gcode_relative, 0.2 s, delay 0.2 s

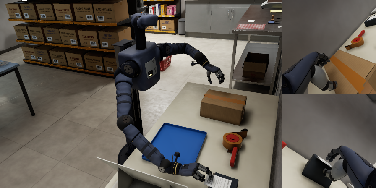R 714 -439 837, 86 11 -50, 50 6 87, 30, tips 15 24 124, 23 69 125, 6 69 125, -10 40 66, -21 39 59. L 479 268 982, 33 -9 -94, -91 25 -34, 70, tips 15 -5 124, 21 -90 125, 4 -90 125, -13 -90 122, -28 -92 108. Base. Camera 979 -1222 1786, -54 68 -49, 81 58 -9

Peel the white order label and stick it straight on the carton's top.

T1 G91 G1 X0.0 Y0.0 Z0.0 A0.0 B0.0 C0.0 S17.4
T1 M100 (thumb) 0.1 1.8 0.0
T1 M100 (index) 0.0 -3.0 0.0
T1 M100 (middle) 0.0 -3.8 0.1
T2 G91 G1 X0.0 Y0.0 Z0.0 A0.0 B0.0 C0.0 S70.3
